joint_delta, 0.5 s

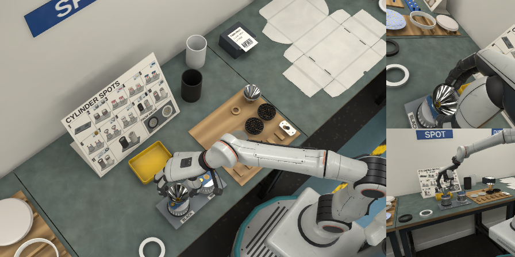R joints -27 -5 108 7 47 -26, 511 320 151, -9 15 -98, 83 55 1, 70, tips 21 21 177, 34 112 178, 9 112 178, -15 60 80, -31 59 72. Torso joints 325. Base. Camera 214 678 1566, 26 -36 -89, -76 -65 4

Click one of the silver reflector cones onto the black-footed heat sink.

R503499505505495496485t502509499i499496499m500495499r500500500l501500500 B500500500
